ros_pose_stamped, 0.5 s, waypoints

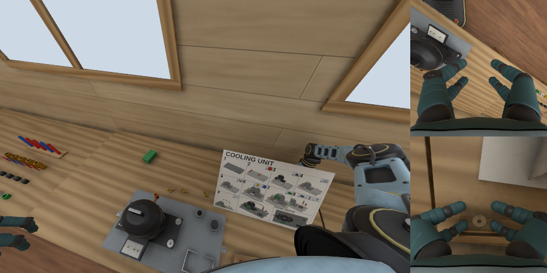R 322 -603 15, -16 7 -98, 41 91 0, 35, tips 19 -26 110, 19 26 110, -19 26 110, -19 -26 110. L 308 412 307, -2 -2 -100, 0 100 -2, 40, tips 18 28 131, 19 -28 131, -19 -28 131, -19 28 131. Base. Camera 130 -23 725, 67 -20 -72, -28 -96 0
right_pose: {position: {x: 0.3216, y: -0.6035, z: 0.0154}, orientation: {x: -0.207, y: -0.974, z: -0.019, w: 0.087}}
right_gripper: {position: 0.0352}
right_thumb: {thumb_x: 0.0186, thumb_y: -0.0257, thumb_z: 0.1102}
right_index: {index_x: 0.0186, index_y: 0.0256, index_z: 0.1103}
right_middle: {middle_x: -0.0186, middle_y: 0.0257, middle_z: 0.1099}
right_ring: {ring_x: -0.0186, ring_y: -0.0258, ring_z: 0.1100}
left_pose: {position: {x: 0.3084, y: 0.4120, z: 0.3074}, orientation: {x: 0.002, y: -1.000, z: 0.008, w: 0.008}}
left_gripper: {position: 0.0398}
left_thumb: {thumb_x: 0.0184, thumb_y: 0.0282, thumb_z: 0.1308}
left_index: {index_x: 0.0186, index_y: -0.0279, index_z: 0.1310}
left_middle: {middle_x: -0.0186, middle_y: -0.0280, middle_z: 0.1309}
left_ring: {ring_x: -0.0186, ring_y: 0.0277, ring_z: 0.1311}
base: {forward: 0.0000, left: 0.0000, turn_left: 0.000}

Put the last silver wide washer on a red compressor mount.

right_pose: {position: {x: 0.3218, y: -0.6036, z: 0.0088}, orientation: {x: -0.207, y: -0.974, z: -0.018, w: 0.086}}
right_gripper: {position: 0.0353}
right_thumb: {thumb_x: 0.0186, thumb_y: -0.0258, thumb_z: 0.1103}
right_index: {index_x: 0.0186, index_y: 0.0259, index_z: 0.1104}
right_middle: {middle_x: -0.0186, middle_y: 0.0253, middle_z: 0.1101}
right_ring: {ring_x: -0.0186, ring_y: -0.0254, ring_z: 0.1102}
left_pose: {position: {x: 0.3085, y: 0.4119, z: 0.3073}, orientation: {x: 0.002, y: -1.000, z: 0.009, w: 0.008}}
left_gripper: {position: 0.0403}
left_thumb: {thumb_x: 0.0184, thumb_y: 0.0283, thumb_z: 0.1308}
left_index: {index_x: 0.0186, index_y: -0.0282, index_z: 0.1310}
left_middle: {middle_x: -0.0186, middle_y: -0.0276, middle_z: 0.1311}
left_ring: {ring_x: -0.0186, ring_y: 0.0278, ring_z: 0.1311}
base: {forward: 0.0000, left: 0.0001, turn_left: 0.000}
